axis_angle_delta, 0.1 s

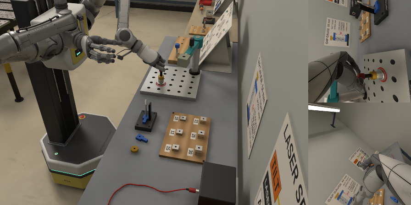R 493 -406 1188, 99 13 -3, 13 -99 8, 104, tips 9 -10 133, 25 112 135, 7 113 135, -11 113 131. L 602 -125 957, 44 53 -73, -79 62 -3, 6, tips 17 -35 122, 18 -68 124, 7 -47 71, -11 -45 64. Base. Camera 844 -1266 1621, -19 78 -60, 97 24 0

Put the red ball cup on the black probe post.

right position: 0.0 0.0 0.0
left position: 0.0 0.1 0.3; rotation: 0.11 0.13 -0.99 0.5; gripper: 0.7; thumb: 0.0 0.1 0.0; index: 0.0 -0.1 0.0; middle: 0.0 0.0 0.0; ring: 0.0 0.0 0.0
